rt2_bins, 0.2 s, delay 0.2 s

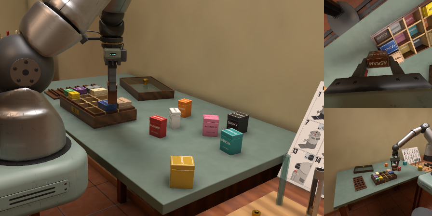R 381 301 141, 0 0 -100, 40 92 0, 59. Base. Camera -112 -650 411, 56 77 -31, 81 -58 4

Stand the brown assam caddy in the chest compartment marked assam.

0 120 137 123 128 128 152 141 128 128 128
